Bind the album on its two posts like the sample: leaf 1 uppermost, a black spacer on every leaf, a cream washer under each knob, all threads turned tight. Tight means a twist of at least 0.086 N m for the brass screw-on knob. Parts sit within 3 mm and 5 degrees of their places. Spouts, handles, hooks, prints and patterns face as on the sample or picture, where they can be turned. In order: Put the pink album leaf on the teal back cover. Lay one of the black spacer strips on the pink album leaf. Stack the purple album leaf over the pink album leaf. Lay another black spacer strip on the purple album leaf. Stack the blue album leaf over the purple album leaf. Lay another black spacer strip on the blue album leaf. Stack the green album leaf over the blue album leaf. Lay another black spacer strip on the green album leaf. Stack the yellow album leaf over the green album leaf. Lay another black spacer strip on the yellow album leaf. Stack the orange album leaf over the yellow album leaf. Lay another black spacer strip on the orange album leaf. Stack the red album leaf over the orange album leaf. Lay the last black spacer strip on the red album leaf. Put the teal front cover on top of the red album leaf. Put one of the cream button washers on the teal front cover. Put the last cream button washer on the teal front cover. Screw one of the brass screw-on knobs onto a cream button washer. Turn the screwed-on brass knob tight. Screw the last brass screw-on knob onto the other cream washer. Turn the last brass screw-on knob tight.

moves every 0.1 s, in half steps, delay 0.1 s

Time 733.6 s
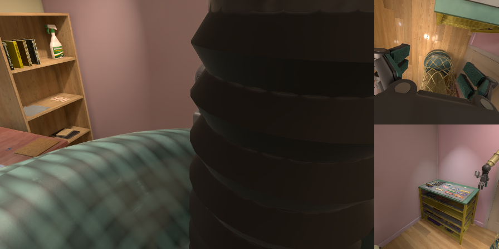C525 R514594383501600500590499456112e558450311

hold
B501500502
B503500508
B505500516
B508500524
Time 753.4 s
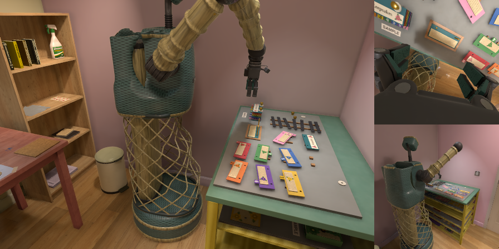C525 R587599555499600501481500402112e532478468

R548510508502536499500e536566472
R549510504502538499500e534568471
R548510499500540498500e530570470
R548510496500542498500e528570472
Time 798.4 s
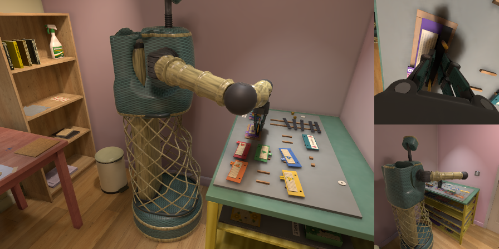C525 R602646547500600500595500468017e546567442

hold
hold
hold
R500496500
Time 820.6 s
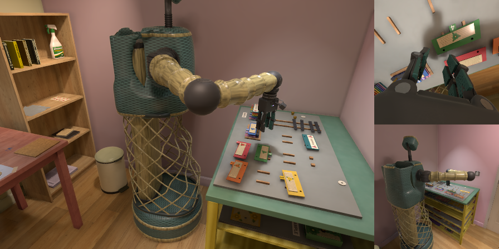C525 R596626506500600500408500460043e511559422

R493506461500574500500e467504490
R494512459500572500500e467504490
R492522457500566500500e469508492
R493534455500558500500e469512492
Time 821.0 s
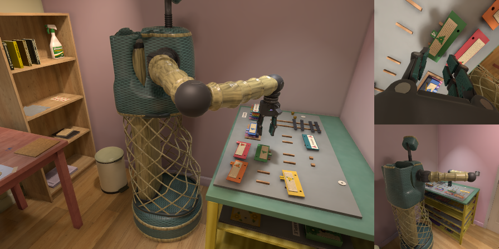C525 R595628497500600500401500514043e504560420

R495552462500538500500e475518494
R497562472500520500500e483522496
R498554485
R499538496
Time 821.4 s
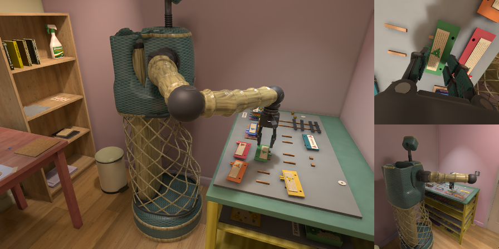C525 R593640490500600500408500538043e498563418

R500516500
R500504502500500500500
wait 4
R500498502
hold
R501498502
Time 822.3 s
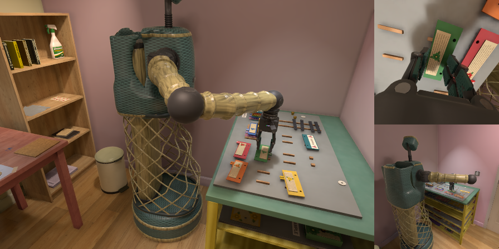C525 R593643490500600500408500538043e498565418

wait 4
R500500502
hold
hold
hold
R499504498500500500495
R498508493
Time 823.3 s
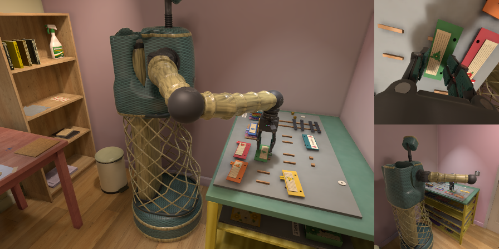C525 R594643490500600500408500538043e498565418

R497516489
R497522489
R497522495
R500516500
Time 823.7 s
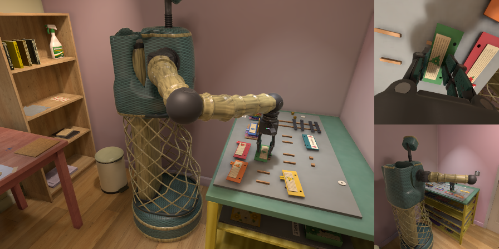C525 R593647488500600500408500538038e497565418

hold
R500502502
hold
hold
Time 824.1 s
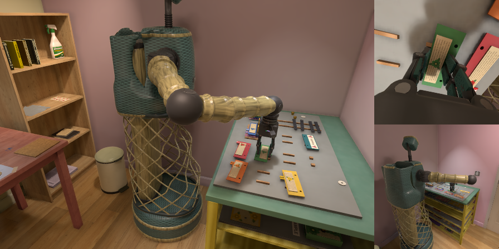C525 R593649487500600500408500538038e497566418

R500500502500500500490
R500500502500500500490
R500500500500500500490
R500502500500500500490
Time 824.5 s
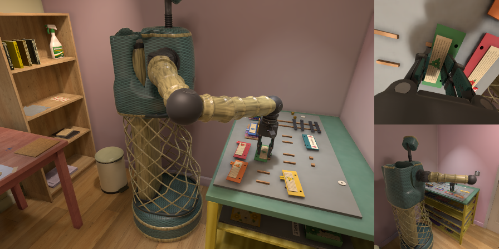C525 R593649487500600500407500538032e497566418

hold
hold
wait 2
R500488502
R500470502
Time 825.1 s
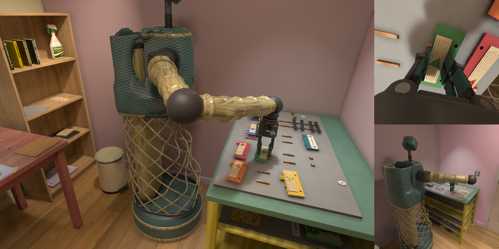C525 R593649487500600500407499538031e497566418

R500442502500496500500e494486499
R500422506500490500500e496480499
R500424516500472500500e504478501
R502438527500456500500e514482503
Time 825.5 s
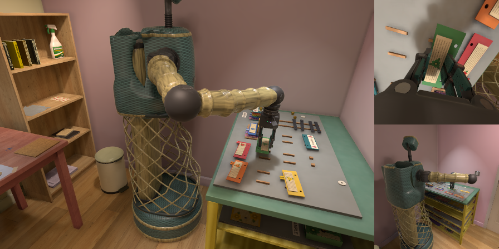C525 R593636488500600500405500532031e496563418

R502458533500448500500e519488505
R502472535500444500500e521492505
R501482537500440500500e527494507
R503488540498436500500e529496507
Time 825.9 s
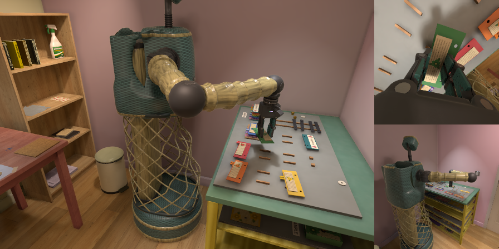C525 R593627495500600500400500492031e499560418

R502494542498430500500e531498510
R501496546500426500500e533498510
R501498546500424500500e533498510
R503500546500424500500e536500513
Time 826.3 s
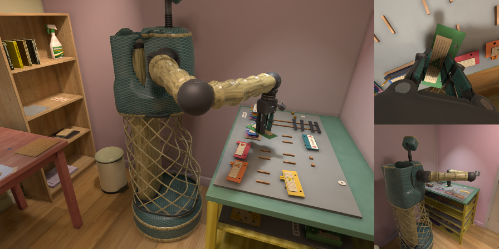C525 R593626504500600500418500443031e505559420

R502500544500424500500e536500513
R501500546500424500500e535500515
R501498546500424500500e535498515
R501500546500422500500e535496515
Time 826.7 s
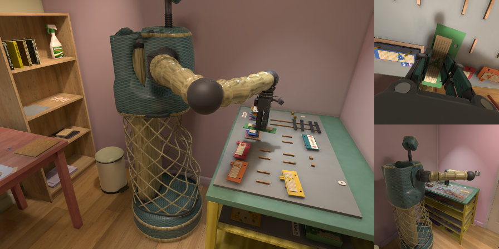C525 R594626514500600500462500407031e513559423

R503500544500422500500e535498515
R503500546500424500500e539502518
R501498546500424500500e538500520
R501498546500424500500e538496520
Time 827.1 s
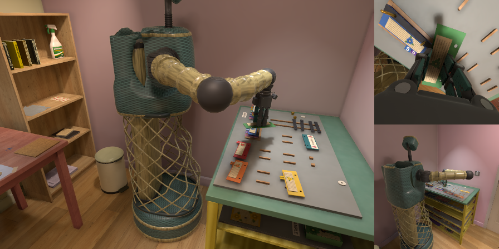C525 R594626524500600500519500402031e521558426

R502500544500424500500e536498519
R501500546500424500500e536498519
R502500552500424500500e542498523
R502498558500426500500e550498531
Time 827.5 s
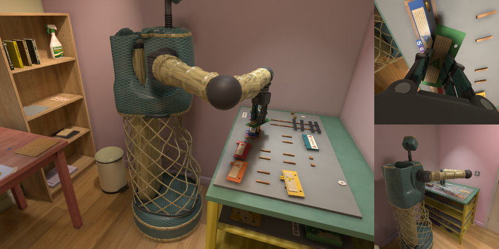C525 R594626533500600500570500428031e529558431

R504504569500434500500e559504537
R503512573500448500500
R503516556500470498500
R501520531
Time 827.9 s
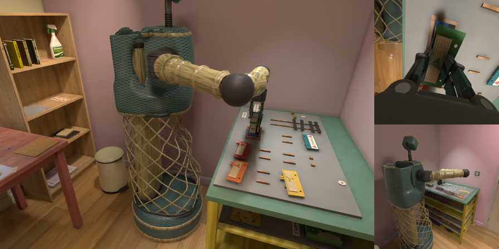C525 R595628548500600499594500465031e542558438

R499512512
R500504502502500500500
hold
hold
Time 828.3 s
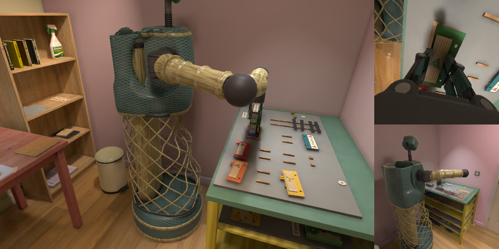C525 R595630550500600501594500467031e545559441

R498506501
R498512500e501510502
R500518500498500500500e501514502
R500522500
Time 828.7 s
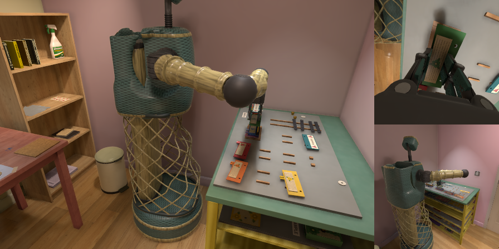C525 R595632550500600500594500467031e545560441

R500536500
R500550502e501530502
R500544502
R500530500
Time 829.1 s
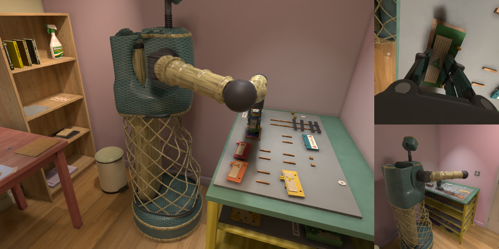C525 R595640550500600500594500467031e545564441

R500516500
hold
hold
hold
R500498500500500500510
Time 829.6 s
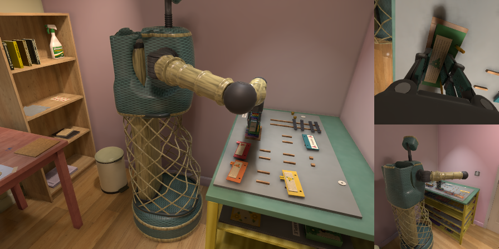C525 R595643550500600500594500467031e545566441

R500498502500500500508
hold
hold
R500494500
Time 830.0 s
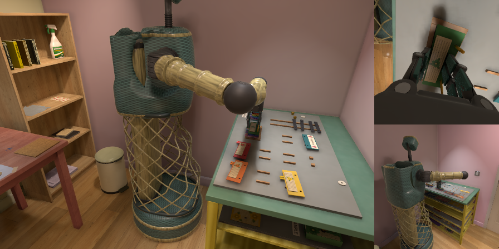C525 R595643550500600500594500467039e545566441

R500480500
R502460500
R507440504e502474500
R521434507e511472507
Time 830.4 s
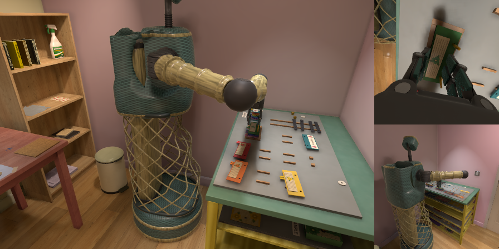C525 R595637550500600500594500467039e545563441

R538444514e522472518
R559460521e536482530
R580476526e546490538
R591494531
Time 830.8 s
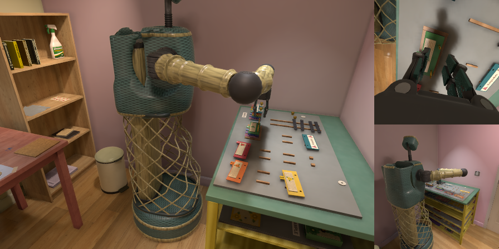C525 R605626553500600500594500467039e550558445

R597500532e557500553
R601500533e556504557
R601500533e555504561
R601500533e551502560
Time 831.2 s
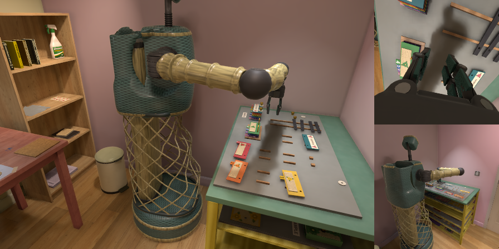C525 R626626560499600500594501467039e562558456

R603500534e551504562
R603502534e550506566
R601506533500500498500e549504570
R591518531e541510566
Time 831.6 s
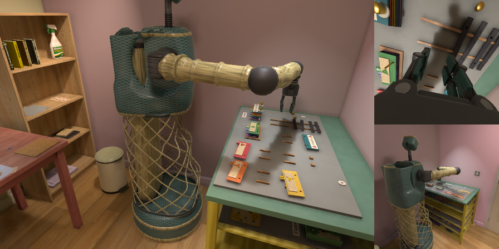C525 R648626567499600500594501467039e573559470

R578530526e538518563
R559550519e525530547
R542564513e519534538
R525562506e509528521
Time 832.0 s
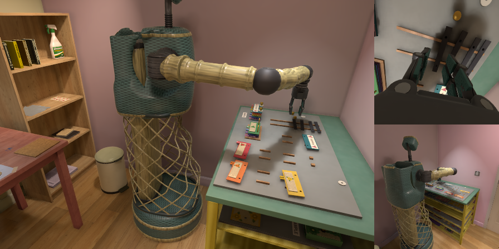C525 R664634572499600500594501467039e581563484

R508552502e504528509
R502528499
hold
hold
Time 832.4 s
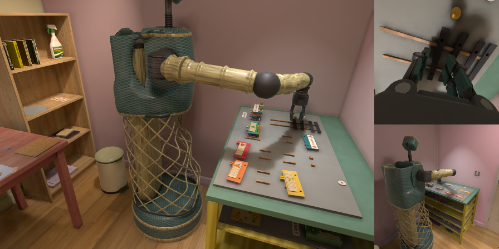C525 R666643573500600500594500467039e583567487

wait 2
R500500500
hold
R500502500
hold
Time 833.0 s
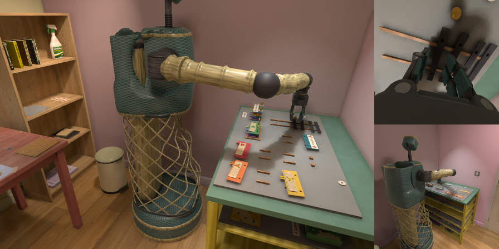C525 R666643573500600500594500467039e583568487

hold
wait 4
R500506500500500500486
R500512500
R500520500
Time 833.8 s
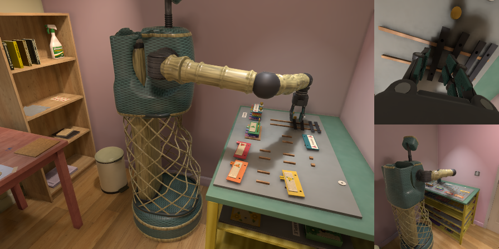C525 R666644573500600500594500467037e583568487

R500526502
R500524502e501518504
R500516500
R500508500
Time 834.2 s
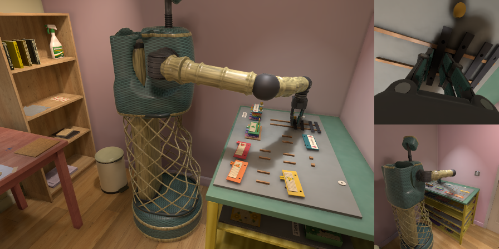C525 R666649573500600500594500467025e583570488

R500502500
hold
hold
R500500500500500500483
hold
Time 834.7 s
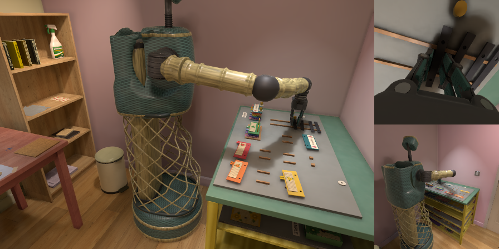C525 R666650573500600500594500467025e583571488

hold
hold
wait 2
R500486502
R500470502
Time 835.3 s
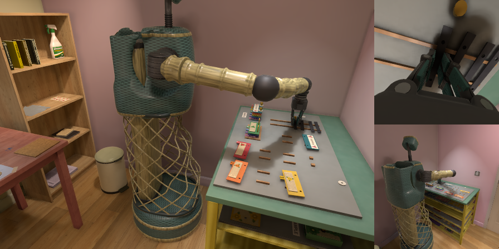C525 R666650573500600500594500467017e583571488

R498444500e500474494
R494424499e495466486
R483420494e494460482
R470430488e485462469
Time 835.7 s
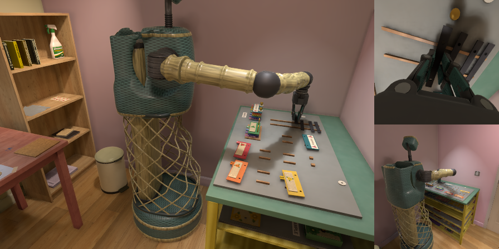C525 R666639573501600500595500467017e582566486

R453446482e478470457
R436464476e470478447
R417484469e461492435
R406494462e454496429
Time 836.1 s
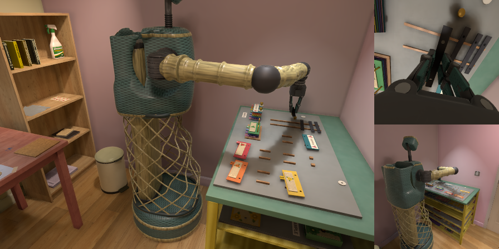C525 R656627569501600500594499467017e577559477

R400500461e446498427
R400502461e448498434
R400502463e447500438
R400500463e444500437
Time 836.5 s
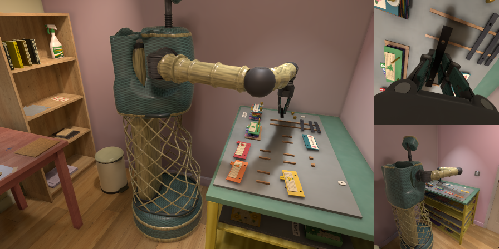C525 R635626561501600500594499467017e566558461

R400500461e441500440
R400504461e440502442
R408512465e443506447
R423516471e451508457
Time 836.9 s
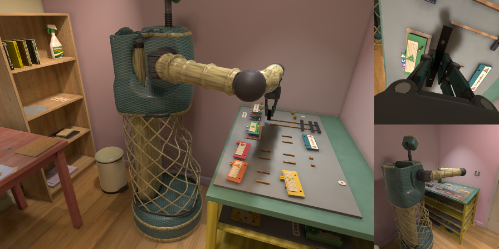C525 R614626552501600500594499467017e553558448

R449522481
R475524492
R492516498
hold
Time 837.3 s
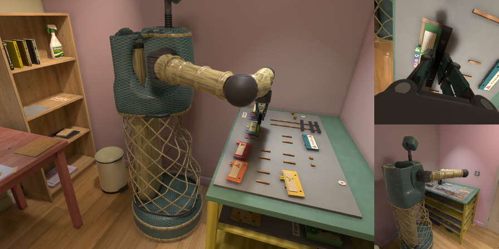C525 R602630547500600500594500467017e545560441

hold
hold
hold
hold
R500506502
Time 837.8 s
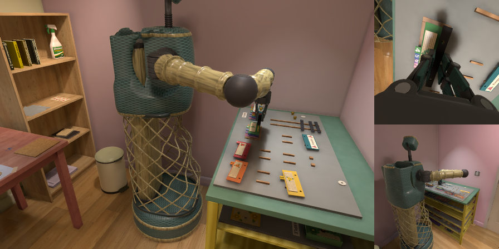C525 R602631547500600500594500467017e545560441

R498512501500498500500
R500518500
R500520500
R500532500e501518502
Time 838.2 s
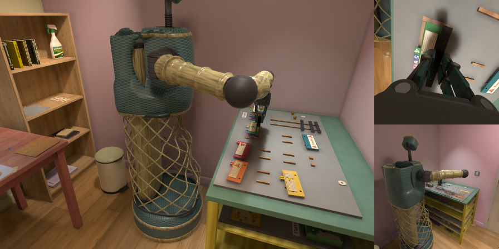C525 R602634547500600500595500468017e546561441

R500542500e501524502
R500540500e501520502
R500526500e501514502
R500512502e503508505
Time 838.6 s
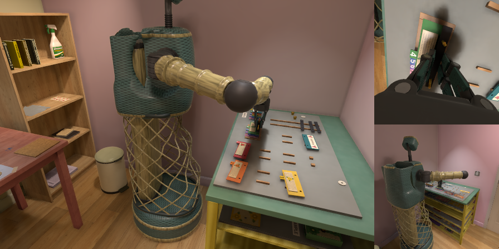C525 R602642547500600500595500468017e546565442

Re501502502
hold
hold
R500500500500500500526
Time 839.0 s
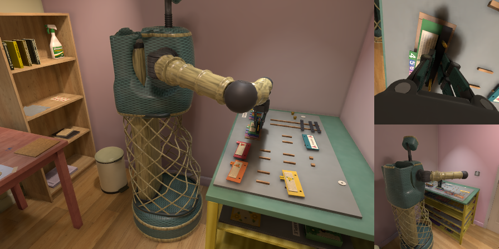C525 R602643548500600500595500468017e546565442

hold
R500498500
hold
R500498500
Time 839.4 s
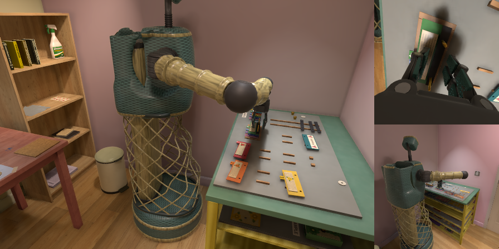C525 R602643547500600500595500468043e546565442

R500486500
R500470500
R499450496e493480494
R499436485
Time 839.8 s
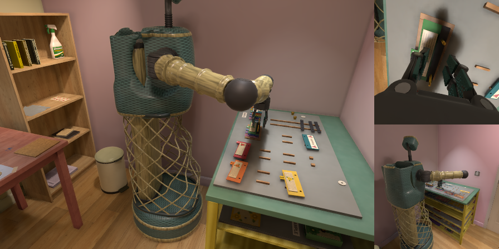C525 R602638547500600500595500468043e546563441

R500440465
R501454445e456480469
R498474423e438494458
R501490405500498500500e429498456
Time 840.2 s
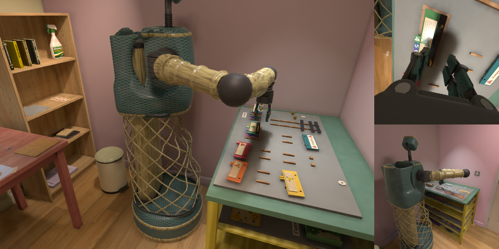C525 R602628540500600500595500468043e539558437

R501498397500496500500
R501500395e422500458
R502498393498496500500e426502465
R502500393e426498467
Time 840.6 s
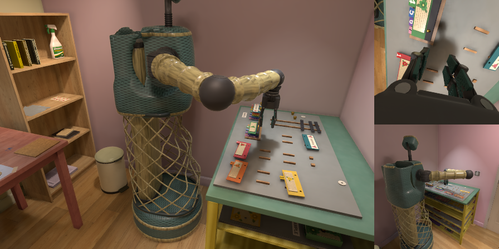C525 R602626516500600501595500470043e523557427

R502500393500496500500e431500472
R502498393500496502500e434500475
R502498393498496500500e435496478
R501500395498496500500e441504481
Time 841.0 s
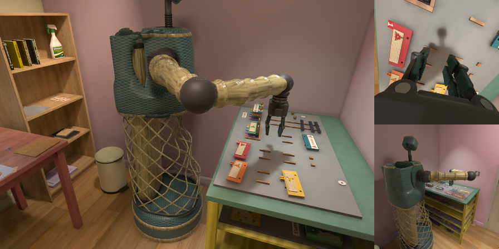C525 R603626492500600501596501473043e507557421

R501498395498496500500e444506484
R499500395498496500500
R500500393498496500500
R502498393498496500500
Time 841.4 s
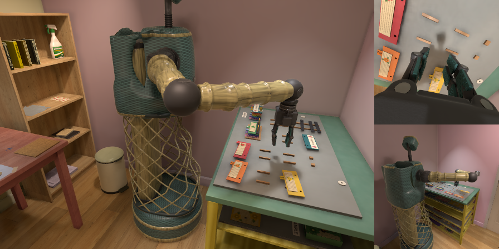C525 R603626468500600500597500476043e495558417

R501502395500496500500e467506492
R501508397
R502522410498498500500
R502538426
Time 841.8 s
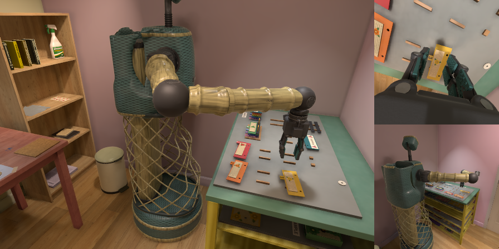C525 R603628445500600501598501479043e487558416

R502554451
R501564469
R500554484e504516501
R499538496e504516501
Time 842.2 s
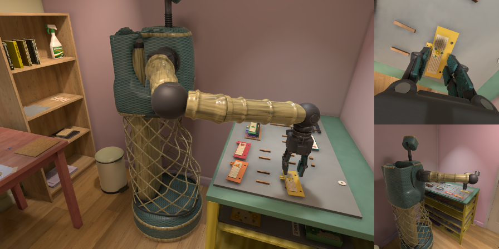C525 R604640435500600500598500479043e486560416

R500516502
hold
R500498502
hold
